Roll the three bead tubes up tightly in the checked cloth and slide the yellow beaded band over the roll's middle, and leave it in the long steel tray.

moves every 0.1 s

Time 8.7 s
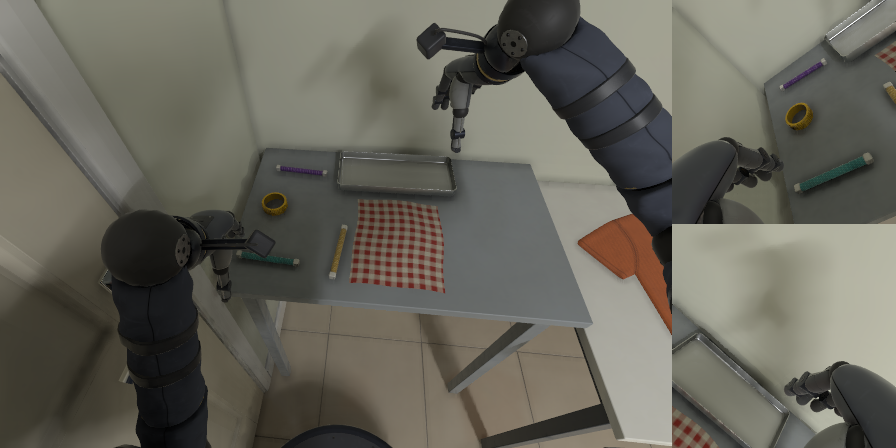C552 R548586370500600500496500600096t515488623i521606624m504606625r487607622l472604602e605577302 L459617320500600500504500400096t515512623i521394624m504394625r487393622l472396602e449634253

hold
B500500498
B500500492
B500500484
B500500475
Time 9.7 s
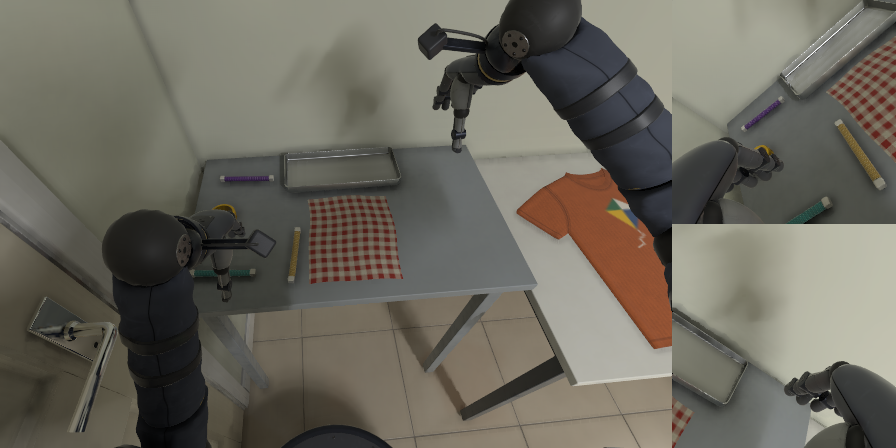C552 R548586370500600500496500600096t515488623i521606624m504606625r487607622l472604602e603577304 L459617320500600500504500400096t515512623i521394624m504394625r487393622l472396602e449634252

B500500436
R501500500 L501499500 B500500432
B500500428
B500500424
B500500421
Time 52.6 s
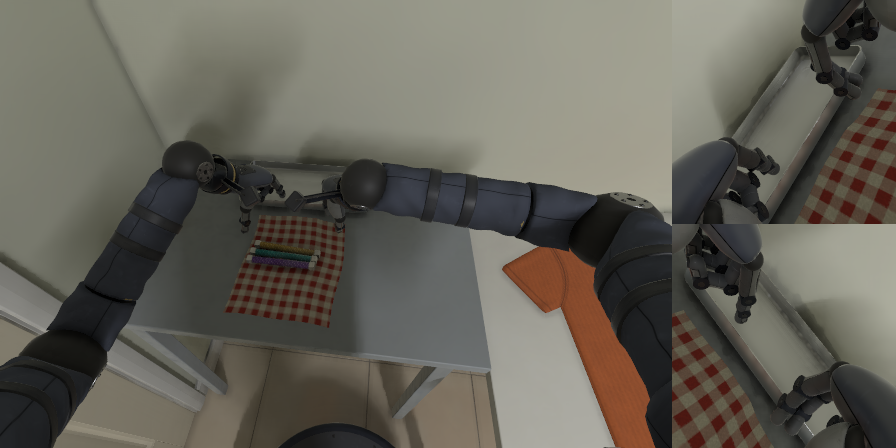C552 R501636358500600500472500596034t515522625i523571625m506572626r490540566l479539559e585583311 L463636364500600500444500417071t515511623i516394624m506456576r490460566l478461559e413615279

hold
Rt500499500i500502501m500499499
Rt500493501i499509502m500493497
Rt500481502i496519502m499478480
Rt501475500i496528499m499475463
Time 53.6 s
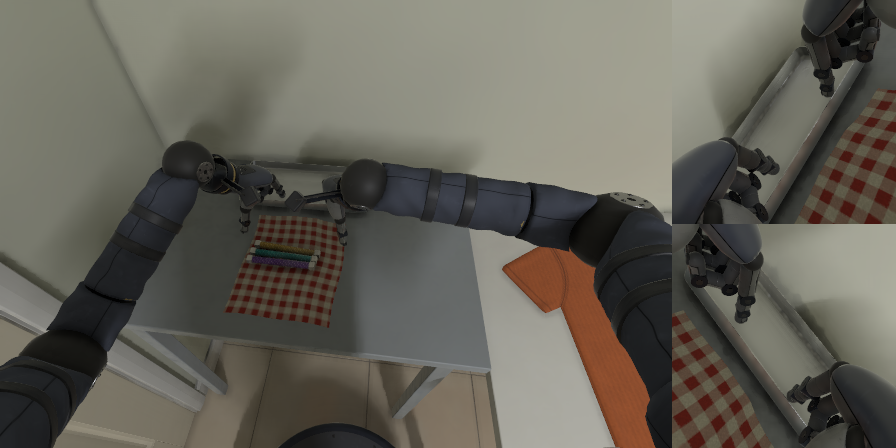C552 R501636358500600500472500596069t515489623i515602625m506543576r490540566l479539559e585583311 L463636364500600500444500417071t515512623i516394624m506457574r490460566l478461559e413615279

Rt500499500
hold
Rt500511501i499495500 Lt500489502i499510502
R500501500i499489500 L500501500t500483502i499516502
R500502500t500514501i500491500 L500503499t500484501i499515501
R500503500i500495499 L500504499t500489500i500511500
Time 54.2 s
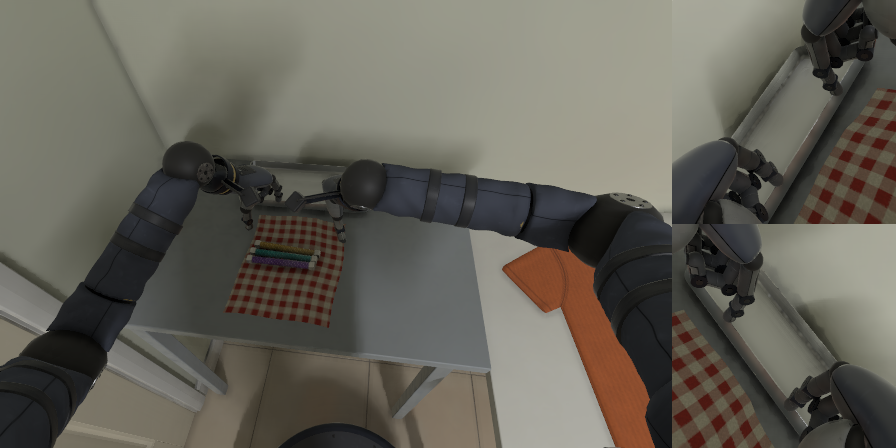C552 R501637358500600500472500596053t515499626i515591626m506544574r490540566l479539559e585583311 L463637364500600500444500417049t515497625i515409626m506457574r490460566l478461559e413615279

R500504500i500492499 L500503499t500490500i500510500
R500504500t500503498i500490499 L500503500t500486500i500511500
R500504500t500509500i500490500 L500504500i500511500
R499504500t500511500i500488500 L500504499t500491500i500512500
R499503499t500511500i500489500 L500503499t500493500i500506500
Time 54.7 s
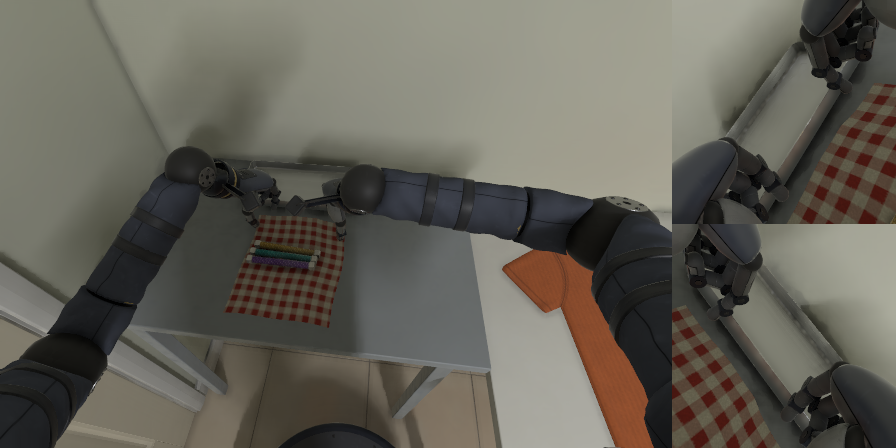C552 R500639358500600500472500596034t515511625i515578625m506544574r490540566l479539559e585585310 L463639364500600500444500417024t515481625i515426626m506457574r490460566l478461559e413615278

R500503499t500509500i500495500 L500503499t500498500i500505500
R500504500t500509500i500496500 L500504499
R500504500t500500499i500496500 L500504499t501496499i501507499m500499500r500500499
R500503500t500500499i500499500 L500504500t500498500i500501500r500499500
R500503500t500501500i500499500 L500504500r500499500
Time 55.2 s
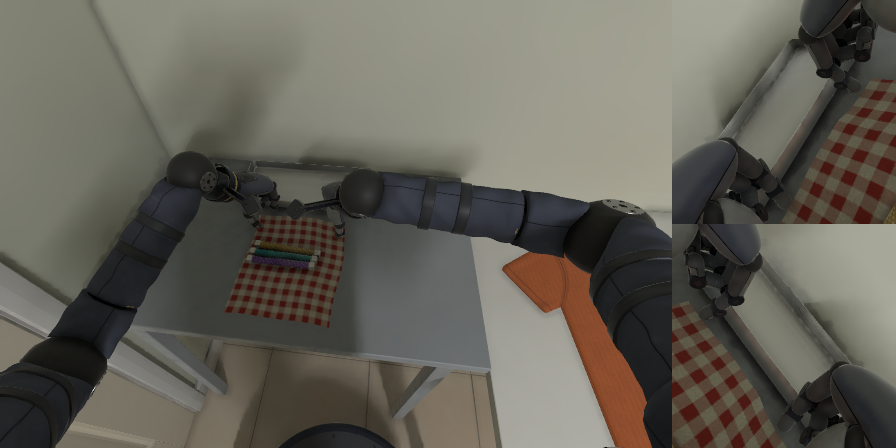C552 R500641358500600500472500596022t515519624i515569625m507543574r490540566l479539559e585586310 L463641364500600500444500417016t515476624i516433625m506456574r490460566l478461559e413616277

R500504500t501508500i501495499m500500499r500500499l500501499 L501504500
R500504500t500504500i500499500m499500500r500501500l500501500 L500503500
R500504500t500503500i500497500 L500503500r500501500
R500503500t499500500i500502500m500500501l500500501 L500504500
R500503500i500502500 L500504500
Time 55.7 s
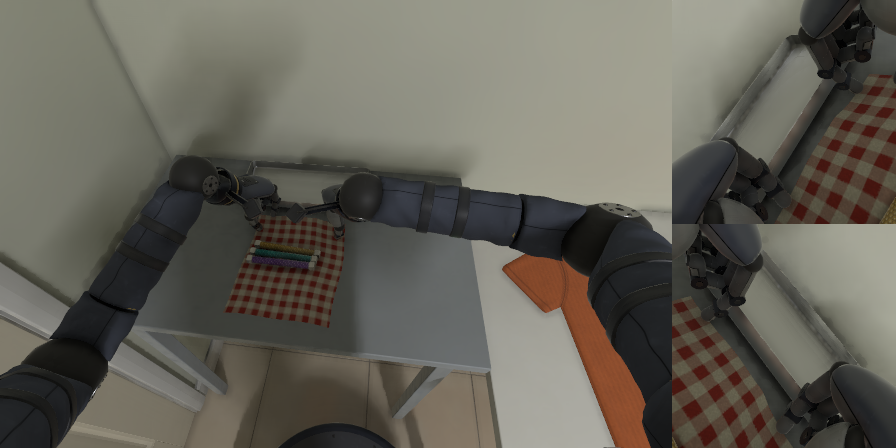C552 R500643358500600500472500596015t515525624i515567625m506543574r490541566l479540559e584587309 L463643364500600500444500417018t515476625i515430626m506456574r490460566l478461559e413617277

R500504500 L500503500
R500504499r500499500 L500503499
L500503499
R500501500
hold
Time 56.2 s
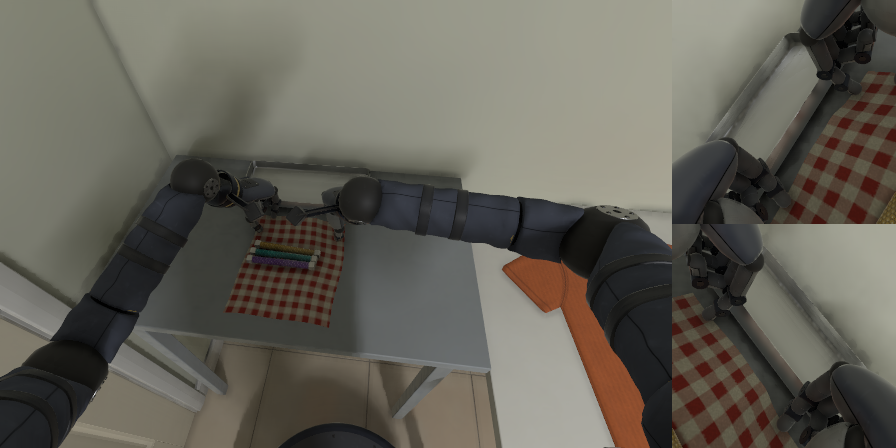C552 R500644358500600500472500596016t515525624i515569625m506543575r490540566l478539560e584588309 L463644364500600500444500417018t515476625i515430626m506456574r490460566l478461559e413617277

Li500501499
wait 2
L500502500
R500502500
R500504500 L500503500
R500505500
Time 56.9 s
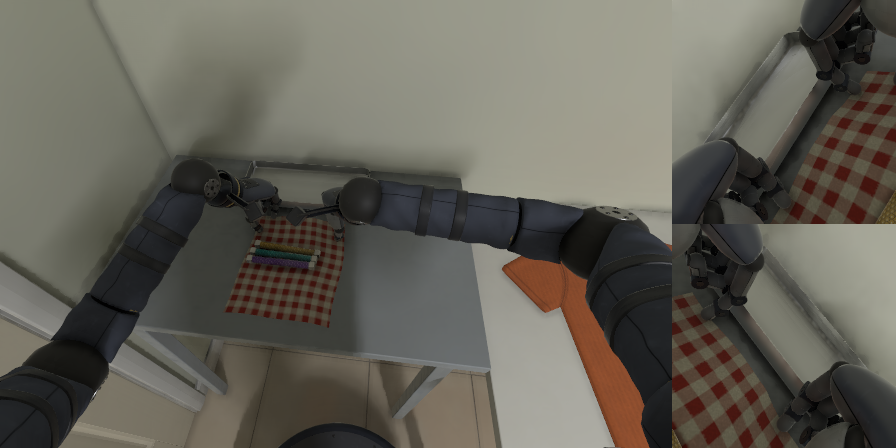C552 R500645359500600500472500596017t514525624i515569625m506543575r490540566l478539560e584588309 L463644364500600500444500417017t515476625i515431625m506456574r490460566l478461559e413617277

R500507500t501500500 L499504500i500499501
Ri499500500 Lt501499500i499499501
hold
Rt501500501 L500505501t501500499
hold
Rt502500501i500501501 Li500498500
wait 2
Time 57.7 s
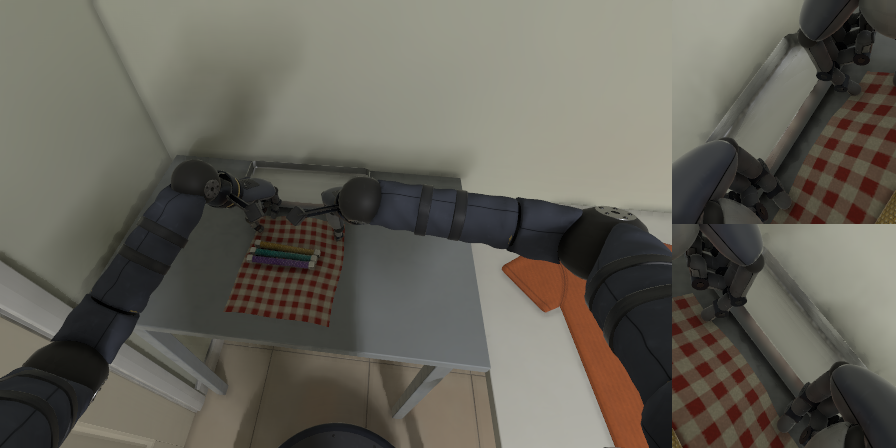C552 R500645359500600500472500596016t514525625i515569626m506543575r490540566l478539560e584588310 L463644364500600501444501417016t515475624i515432625m506456574r490460566l478461559e413617277

R501507498t501506500i500494500 L498505499t500497501i500504501
R502506496 L497505497
R502507494t501506500i501492500 L496505495t500497501i500505500
R502507495t500506499i501491499 L496506495t500495500i501509499
R502507495t500505500i501490499 L496506496t500495500i501508499
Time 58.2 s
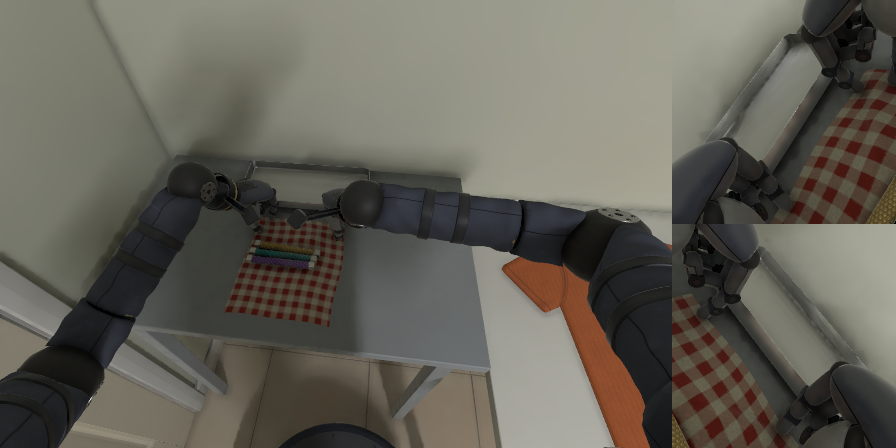C552 R500644358499600501472499596009t515531625i515567627m506543575r490540566l478539560e585588309 L462644363501600501444501417012t516472625i515433626m506456574r490460566l478461559e412618275

R502507495t500505500i501489499 L496506497t499495500i500504499
R503507495t500504500i501490499 L496506497t500495500
R503507495t500505500i501488499 L495506497t500495500
R503507496t500505500i501493498 L496506497t500495500
R503508497t500504500i501495498 L496506498t500495500
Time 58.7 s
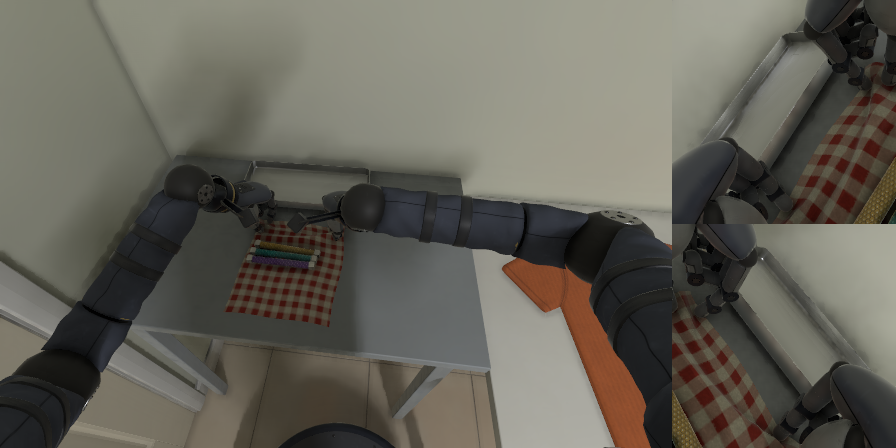C552 R500644356499600502472498596000t515538625i515561628m506543575r490540566l478539560e586589308 L462644361501600501444501417004t515464625i515434626m506456574r490460566l478461559e411618274

R504508497t500505500 Lt500495500
Rt500506500 Lt500495500
Lt500494500
Rt500505500 Lt500494499i500503499
Rt500504498i501488497m500500499r500500499l500500499 L497506500t500494499
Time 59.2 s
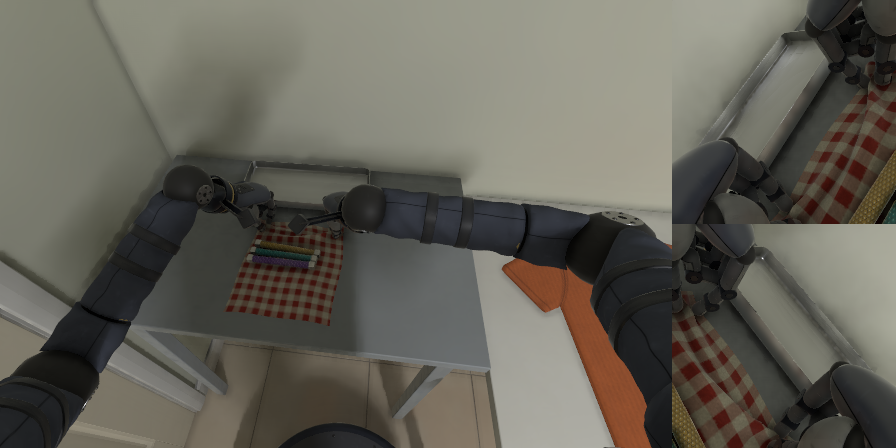C552 R501644356499600502472498596000t515545625i516562627m506543575r490540566l478539560e586589308 L461644361500600500444501417000t516457625i515436626m506456574r490460566l478461559e411618274

Rt501510496i502482495m500500497r500500497l500500498 Lt499498499i500503499
Rt501514494i503478493l501500497 L499505500499500501500t500494497i501509498m500500498r500499498l500500499
Rm500500497r500500497 Lt501490495i502513496m500500497r500500497l501500497
Rm500500497r500500497l501501497 L498505500t501489495i502514496m500500497r500500497
Rm500500497r500500497 Lt501490496m500500497r500500497l501499497
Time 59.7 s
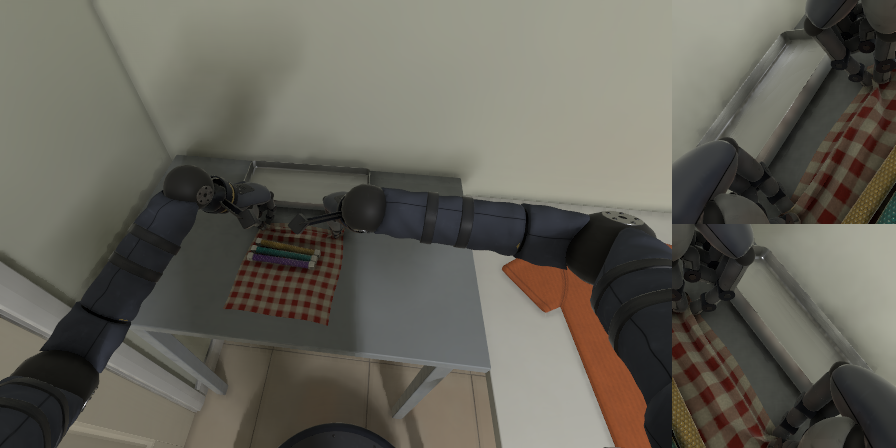C552 R501644355499600501472498596000t515545625i515559627m506544571r490540562l479540556e586589308 L461645361500600500444500417000t516453623i516439624m506456571r490460563l479461557e411618274

Rm500500497r500500497l500500498 Lm500500497r500500497
R502504497m500500497r500500497l500500498 L498501498m500500497r500500497l500500498
R502497494m500500497l500500498 L497495495m500500497r500500497l500500498
R500490491m500500497r500501498l500501498 L497488492m500500497l500500498
R499485490m500500497l500501498 L498485490m500500497r500499497l500499498
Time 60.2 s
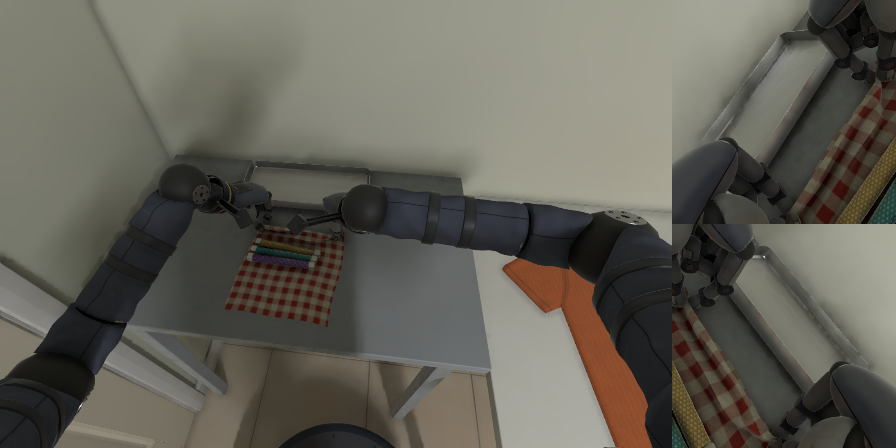C552 R501642352500600500472500596000t515545625i516558627m507544566r491540558l479540553e587588308 L461642358500600500444500417000t516453623i516440625m506456567r490460559l479460553e410617273

R499485487m500500497r499501498 L498485488m500500497l500499498
R499487485501500500500m500501498r499501499l500501499 L497487487501500500500m500500497
R498489485502500499500 L497489486502500500500m500499498r499499499l500499499
R497490484502500499500m500501499r500502499 L497491484503500499500
R497493482503500499500 L496494484504500499500r500499499
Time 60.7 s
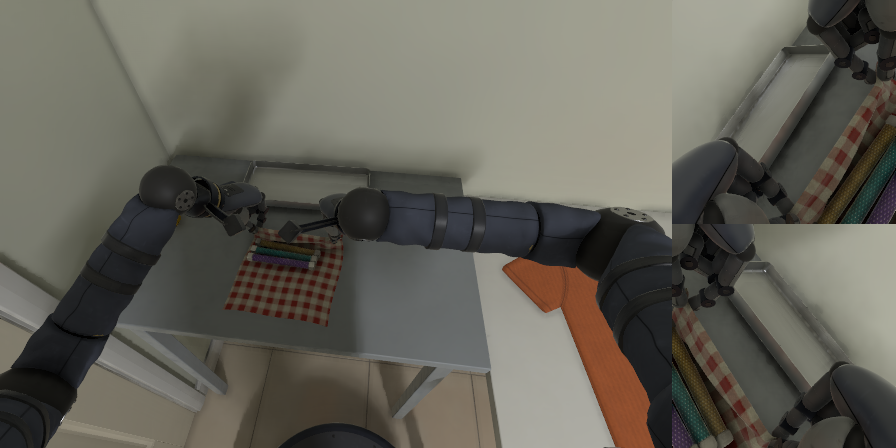C552 R500635345500600503472497596000t515545625i516558627m507545563r490542557l478542551e587587308 L459635351500600503444502417000t516453623i516440625m506455563r490459557l478458551e405617268

R497498482505500499500e499502500 L497498485505500499500r500498499
R497502483506500499500 L497502485506500499500
R498504484506500499500 L498505486506500499500
R498508484506500499500 L497506487506500499500
R498511484506500499500 L498508486506500499500
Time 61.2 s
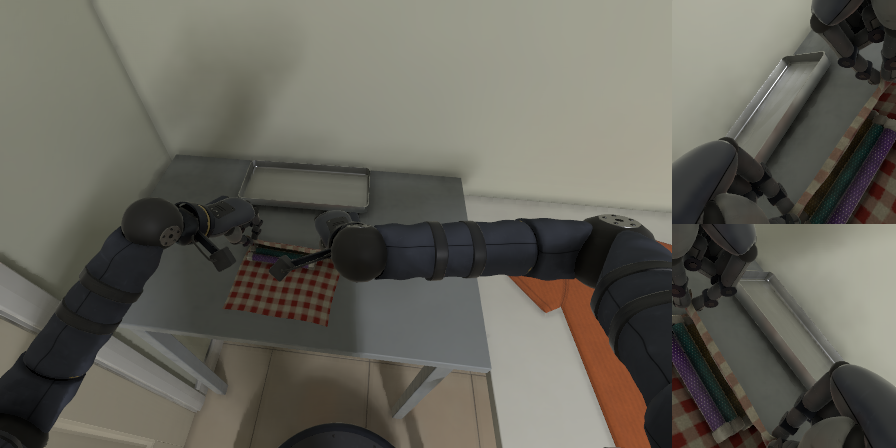C552 R498636336502599514472487595000t515545625i516558627m507545563r490543556l478542551e586590307 L458636343502599514444513418000t516453623i516440625m506455563r490457556l478458551e401620256

R498510486505500499500 L498509488505500500500
R499508491504500499500 L498507492504500500500
R500505495503500499500 L499504496
L500502498501500500500
R500501500 L500500500
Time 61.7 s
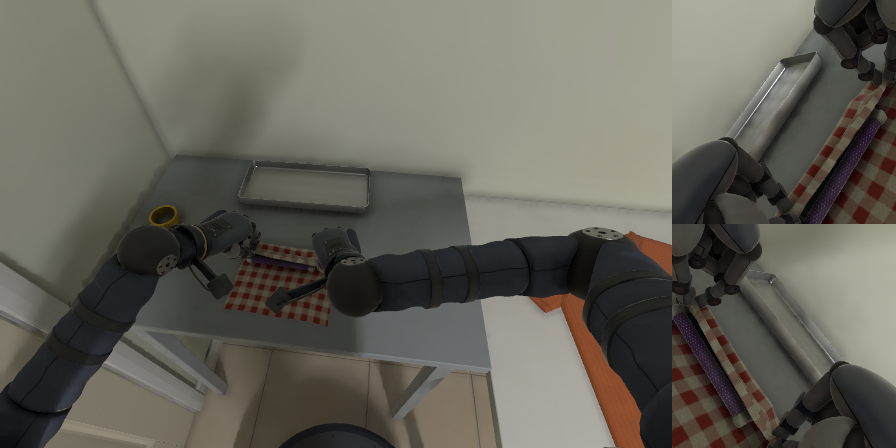C552 R498640332503598521472481594000t515545625i516558627m507545563r490543556l478542551e585594305 L458639339503598520444518419000t516453623i516440625m506455563r490457556l478458551e399621249

hold
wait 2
Rt501508497i502487495m500500502r500500501l501499501 Lt500496498i501507498m500500502r500501502l501501501
Rt500493500i500500498m500499503r500497503l501498504 Lt500510501i500499500m500502507r500504504l501501504
Rt500481500i499510499m500499509r500497507l500499505 Lt499521501i499492500m500501507r500502508l500501505
Ri499512499m500499505r500499508l500499504 Lt499522501i499490501m500501508r500501505l500501504
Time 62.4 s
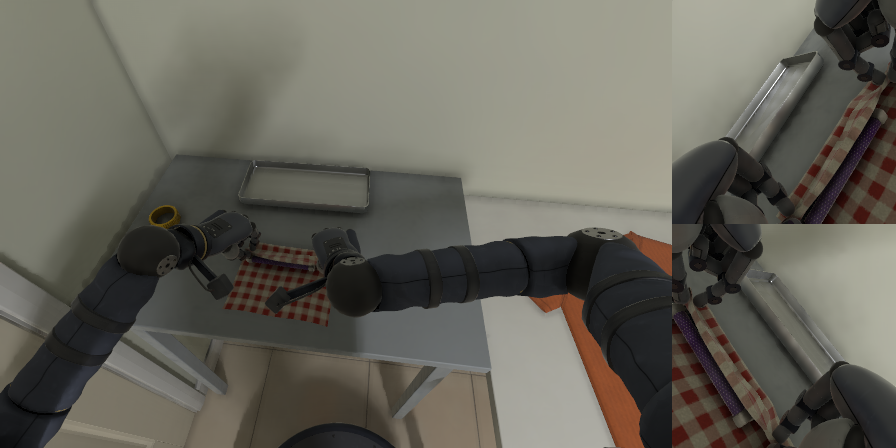C552 R498640332503598520472481594000t515538625i516559625m507544567r490540560l479540555e584594305 L458639340503598520444518419000t516462624i516438625m506456569r490460560l479459555e399621249

Rt500485499r500500506 L500500500t499514501m500500505r500500503
Rt500494499i500504500m499500502l500500502 Li499497500r500500502l500500502
Rl500500502 Lt500501500m500500502r500500502l500500502
Rm500500502 Lm500500501r500500502
Rm500500502 Lr500500502
Rm500500502l500500501 Ll500501501
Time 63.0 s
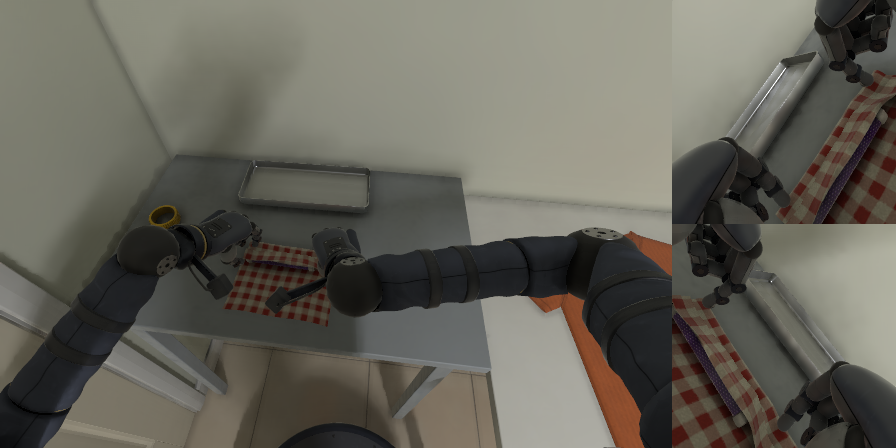C552 R498640332503598521472481594017t515524624i515570625m506544572r490540566l478540558e584594305 L457639340503598520444518419017t515475624i515430625m506457574r490460566l478460558e399621249

R500499499m500500502 L500499499
R500497497 L500497497
R499494494l501499501 L499493492l501500501
R498492491499500500500e497497503 L498490488
R497491484497500501500e496498502 L496492480496496500500
